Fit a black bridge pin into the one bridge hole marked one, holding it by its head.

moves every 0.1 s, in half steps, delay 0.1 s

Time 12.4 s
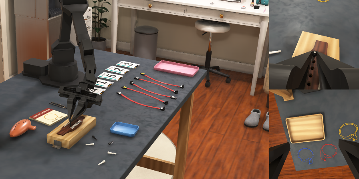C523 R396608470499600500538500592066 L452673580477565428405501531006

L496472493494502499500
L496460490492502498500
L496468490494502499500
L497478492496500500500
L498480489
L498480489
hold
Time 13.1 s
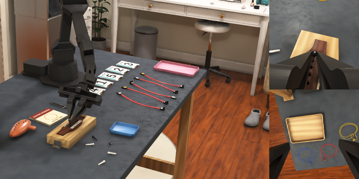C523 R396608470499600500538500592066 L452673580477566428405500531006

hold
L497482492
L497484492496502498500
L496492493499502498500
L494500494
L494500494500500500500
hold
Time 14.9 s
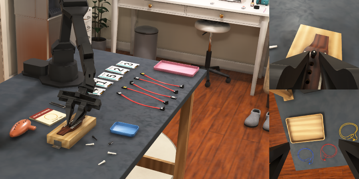C523 R396608470499600500538500592066 L451677580477566429405500532014

L502494496
L501468487494500499500
L500440477491500496500
L498430471489500497500
L496424467
L495432473
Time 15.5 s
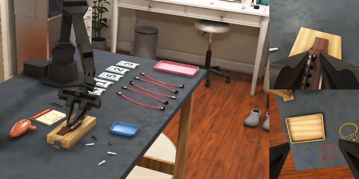C523 R396608470499600500538500592066 L451675579477566429405500531014

hold
hold
hold
L498456485491500496492
hold
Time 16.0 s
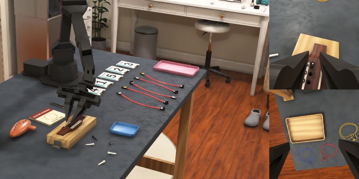C523 R396608470499600500538500592066 L451673578477566429405501531014

hold
hold
L499458487
L503474493493500500500
L506492499496498500500
L503506501499500498500
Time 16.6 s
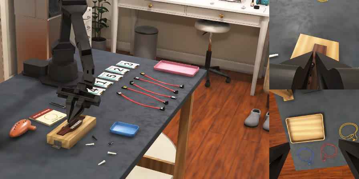C523 R396608470499600500538500592066 L451672578477566428405501531003

L499522503502500499500
L498530504
L498532504502500499500
L497544511507500500500
L496552517512502500500
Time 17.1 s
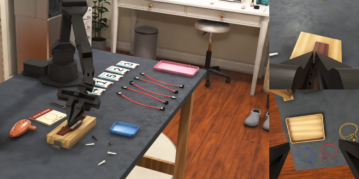C523 R396608470499600500538500592066 L451675577478565428405502531003

L497552518
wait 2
L499516510505502497500
L501492502501500497500
L505468492495500496500
L508442486491500496540
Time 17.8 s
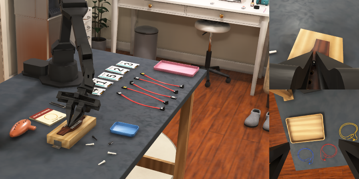C523 R396608470499600500538500592066 L451677578477566429405501531004

L510418494491500496540
L513394506490498499540
L519376519489498497540
L525378532491498496540
L523398537493500497500
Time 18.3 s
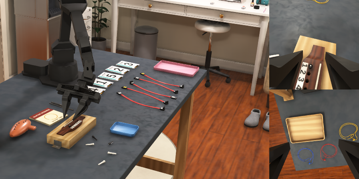C523 R396608470499600500538500592066 L451668579477566428405501531035

L517422534
L509444522
hold
hold
hold
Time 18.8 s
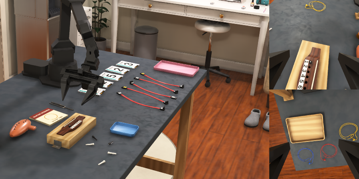C523 R396608470499600500538500592066 L453658585478566428405502531066

hold
hold
hold
hold
hold
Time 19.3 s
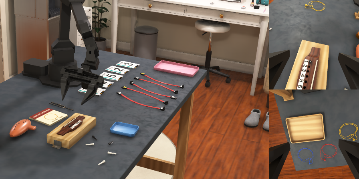C523 R396608470499600500538500592066 L453658585477566428405502531066

hold
hold
hold
hold
hold
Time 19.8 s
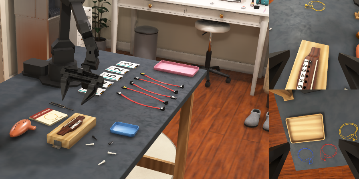C523 R396608470499600500538500592066 L453658585477566428405502531066

done
